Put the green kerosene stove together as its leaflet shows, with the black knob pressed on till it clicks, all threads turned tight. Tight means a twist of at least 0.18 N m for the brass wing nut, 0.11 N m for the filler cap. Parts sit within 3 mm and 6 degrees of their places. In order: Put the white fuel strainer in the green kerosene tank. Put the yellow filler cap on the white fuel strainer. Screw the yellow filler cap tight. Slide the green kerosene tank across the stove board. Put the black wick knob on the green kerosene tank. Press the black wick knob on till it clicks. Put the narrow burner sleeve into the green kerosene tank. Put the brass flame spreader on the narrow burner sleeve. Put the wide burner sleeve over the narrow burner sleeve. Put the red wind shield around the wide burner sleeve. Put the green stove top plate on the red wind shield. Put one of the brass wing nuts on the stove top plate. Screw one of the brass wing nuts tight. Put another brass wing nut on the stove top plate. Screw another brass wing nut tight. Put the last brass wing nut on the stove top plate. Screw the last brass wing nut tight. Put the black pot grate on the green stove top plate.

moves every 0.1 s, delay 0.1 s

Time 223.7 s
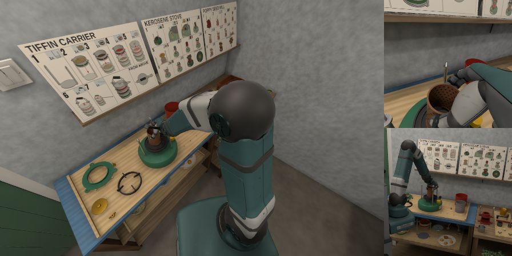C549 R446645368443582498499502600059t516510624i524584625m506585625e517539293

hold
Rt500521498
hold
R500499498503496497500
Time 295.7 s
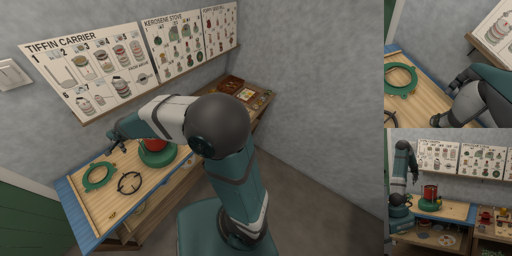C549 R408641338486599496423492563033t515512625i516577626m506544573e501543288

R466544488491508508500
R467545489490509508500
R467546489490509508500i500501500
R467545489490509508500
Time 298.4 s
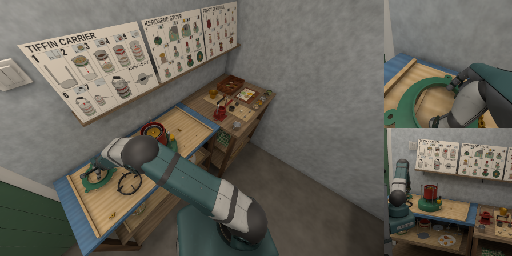C549 R366685329468591475437499577041t515508624i515585626m506544574e465581297

R500507501
hold
R501500500
hold
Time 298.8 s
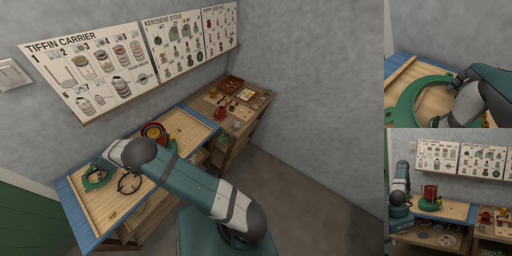C549 R366687330468591475437499577041t515508624i515585626m506544574e465582297

Rt499492500i506509500
Rt498489501i506512500
Rt497489500i506519497
Rt497489499i504518496
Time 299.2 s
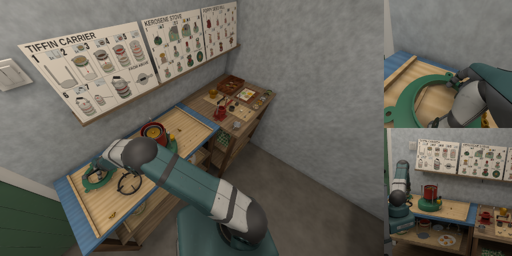C549 R366687329468591475437499577050t515503626i520592626m506544574e465582297

Rt495484496i505518496
Rt494480494i505518495
Rt493474491i504518495
Rt492471491i502518495
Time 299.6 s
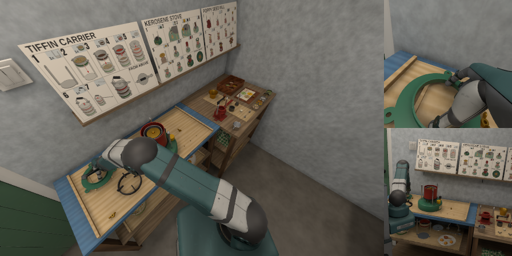C549 R366687329468591475437499578049t513504626i523592626m506544574e465582297

Rt492471490i499519495
Rt492472490i497519496
hold
hold
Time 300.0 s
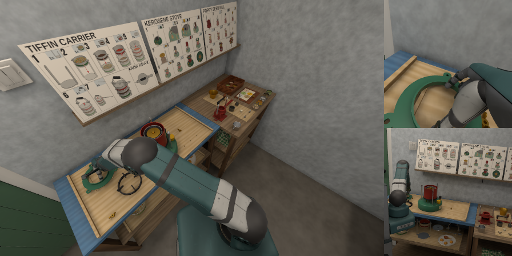C549 R366687329468591475437499577052t507499624i520587627m506544574e465582297

hold
R502502500497505504500
R502503500494509507500
R502503500495507506500
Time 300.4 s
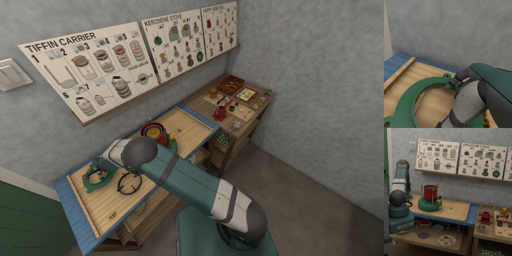C549 R366687329461588473442499581052t506498624i520586627m506544574e465582297

hold
hold
R500496502
R500489502
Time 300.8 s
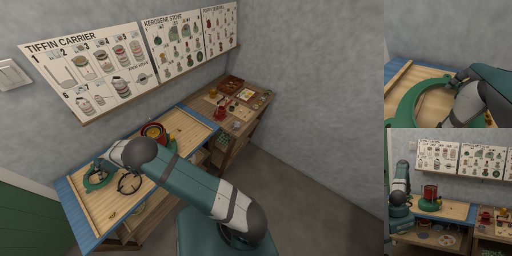C549 R366687329459587473443499582052t506498624i519586627m506544574e465581297

R500484502
R501485501
R501491501
hold
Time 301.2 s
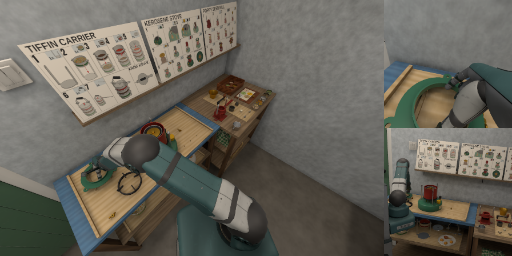C549 R367682330459587473444499583052t506498624i519586627m506544574e467578297

R500498500
hold
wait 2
R507489502500501500500
R514479504
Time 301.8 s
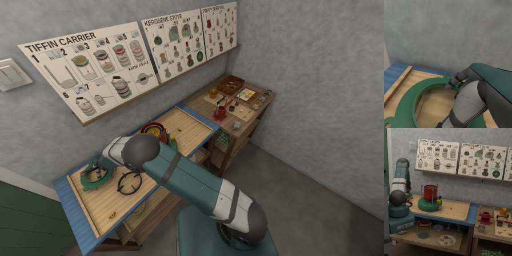C549 R367681330459587473444499583052t506498624i519586627m506544574e468576297

R520470505500502500500
R523467505500502500500
R523465506500503500500
R524464506
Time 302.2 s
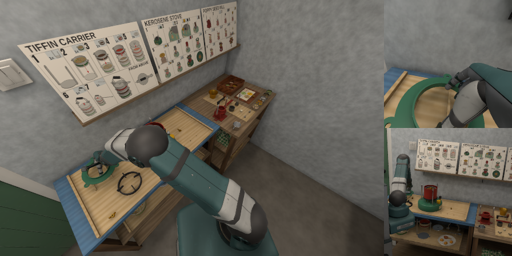C549 R375669332458587474446499584052t506498624i519586627m506544574e476564296

R524464506500503499500
R523465506500503499500
R523465506500503499500
R524465506500503500500
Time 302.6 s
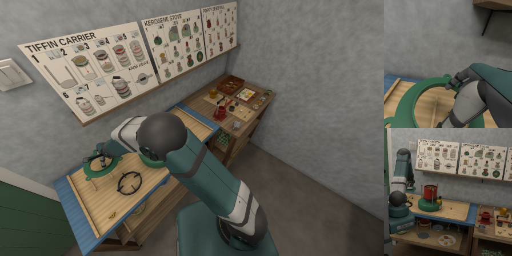C549 R385654335457587476450499586052t506498624i519586627m506544574e487553293

R524465506500503500500
R523465507500503499500
R523465507500503499500
R524465506500503500500
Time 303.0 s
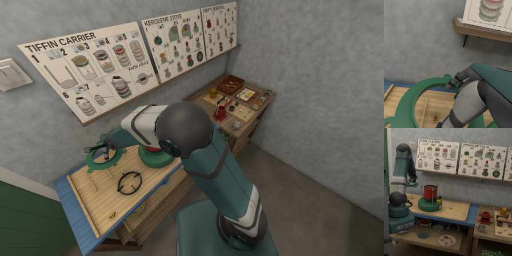C549 R395640338456587478454499589052t506498624i519586627m506544574e499545289

R524464506500503500500
R524465507500503499500
R525468509500504499500
R528471511500505500500
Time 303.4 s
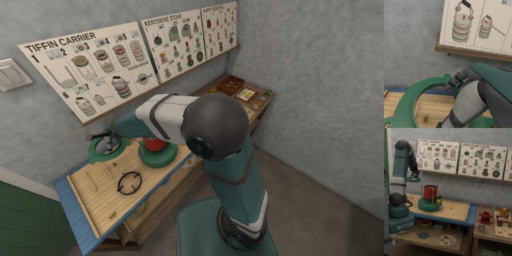C549 R405625341455587480458499591052t506498624i519586627m506544574e510539284

R531477515500506500500
R533484519500507499500
R534493522500507499500
R534501524500508500500
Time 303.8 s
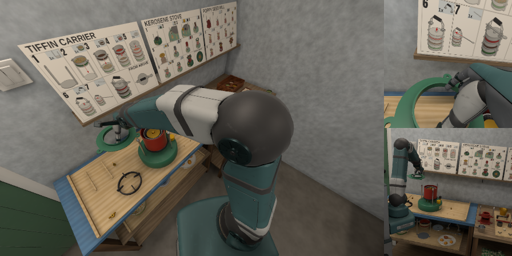C549 R417616348453587484466499594052t506498624i519586627m506544574e519536281

R533507525500508500500
R533511526500508500500
R532512527500508499500
R532512527500508500500
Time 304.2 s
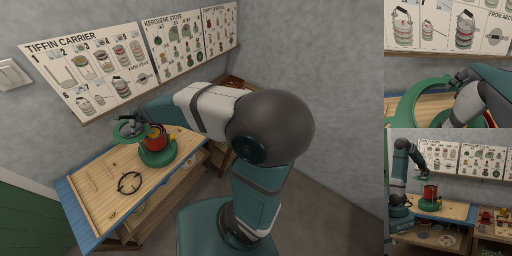C549 R431620358452587490478499597052t506498624i519586627m506544574e522536282

R532512526500508500500
R530512523500508500500
R522512517500505500500
R513513510500503499500
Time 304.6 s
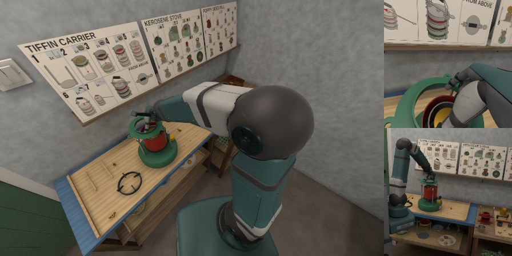C549 R443625368451587495489499599052t506498624i519586627m506544574e523536284

R505508504
hold
hold
hold
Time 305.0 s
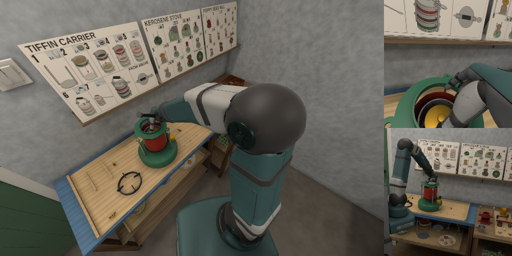C549 R444628369451587496490499600052t506498624i519586627m506544574e522536285

hold
R501504501
R502507501499501499500
R502506500
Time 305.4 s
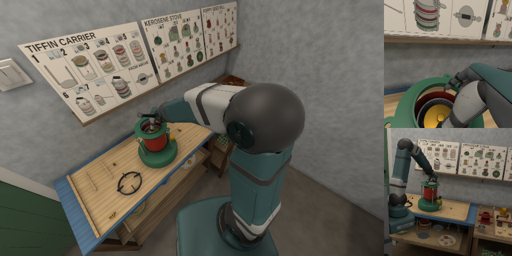C549 R445630370452587496491500600052t506498624i519586627m506544574e522537286

hold
R500500499500500500500
R500499500
R500500500
R500503500
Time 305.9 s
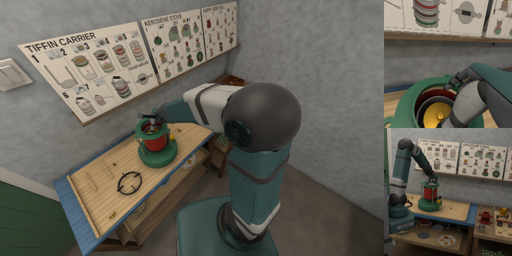C549 R445630370452587495491500600052t506498624i519586627m506544574e522537286

R500506499
R499508499
R500508500
R500508500
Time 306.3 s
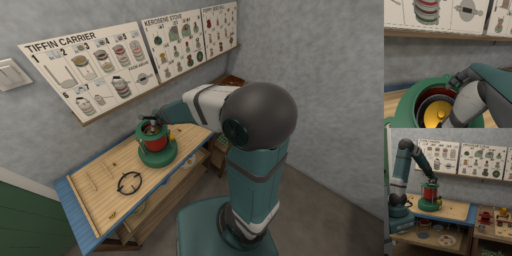C549 R445633369452587495491501600052t506498624i519586627m506544574e520537288

R500507500
R500504500
R500503500499500499500
hold
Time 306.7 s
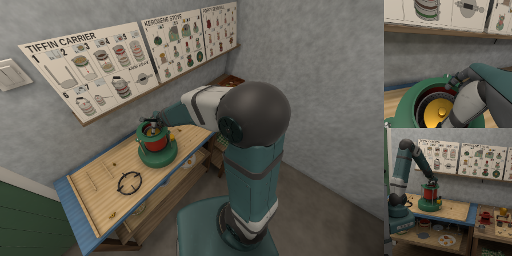C549 R445635370451587496491500600052t506498624i520586627m506544574e520538289

hold
Rt508503500i495504498
Rt508509500i495498498
Ri495497498
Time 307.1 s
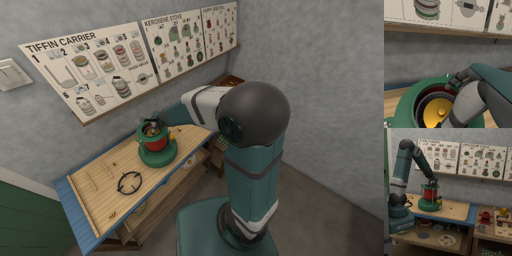C549 R445636370452588495491500600050t512500624i517585626m506544574e519538289

Rt503509500i498499499
Rt501498500i500499500
R500500499t501512500i501484499m500500498
Rt500504500i500498500m500499500
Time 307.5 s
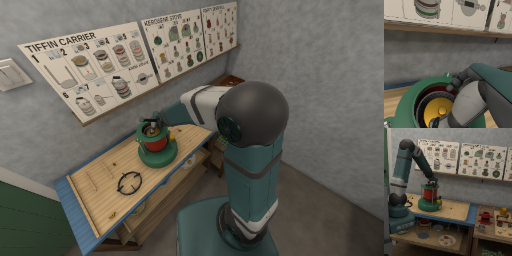C549 R445636370452588495491501600040t515507625i515580626m506544574e519538289

Rm500499500
Rt500499500m500500501
hold
hold
R501490501t500501500i500499500
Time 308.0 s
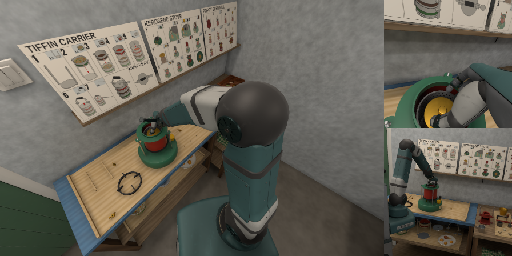C549 R445636369452588495491501600036t515511625i515581625m506543574e519538289

R503481503t501509499i501491499m500500499
R511479512501502499500t500505500i500496500m499500500
R521483522502503498500t500511499i501490499m500500499
R535490527506499492500t499499500i499502500m500500501
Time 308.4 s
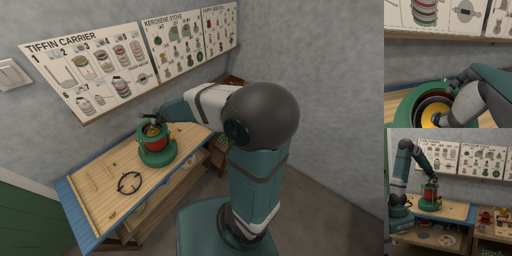C549 R448629373453588496493500600027t516517624i515576625m506544574e522537287

R546495526510494486500i500502500
R552498524512491482500
R553500524512489480500
R548508525512487479500
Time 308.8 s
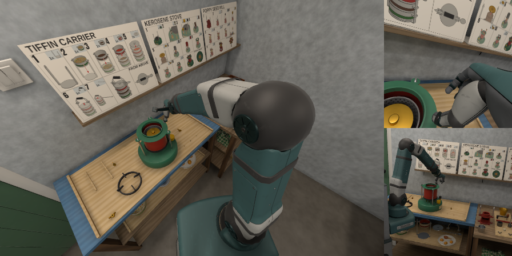C549 R467627384471596506482488598028t515517624i515577625m506544575e527536287

R540518526511485478500
R524533526511482478500
R509545524511480479500
R497553522510479480500
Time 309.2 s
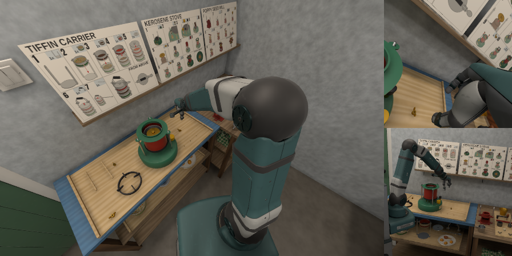C549 R481637395499598519455483588029t515516624i515577625m506544575e524539297

R491556521509479481500
R489557519509480482500
R488556518510480482500
R487553517509481483500
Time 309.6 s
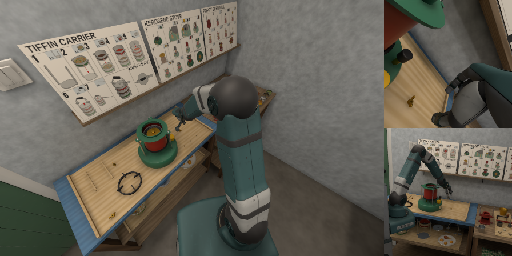C549 R478660404518592534428489568029t515516624i515577625m506544575e515551316

R488550516508483485500
R490539512507486488500
R493527508505490492500
R496513503503495496500
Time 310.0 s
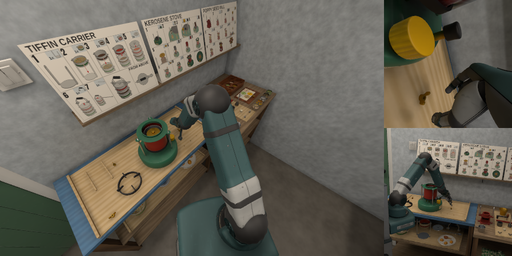C549 R475679411527583549413499549029t515516624i515577625m506544575e509563326

hold
hold
hold
hold
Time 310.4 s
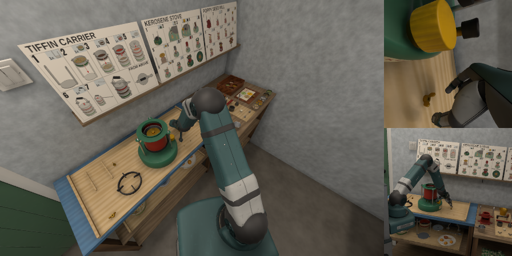C549 R474681411527582551411500546029t515516624i515577625m506544575e509564327

hold
R499508500502499499500
R499517500503497499500
R499521500502498499500
R499517500
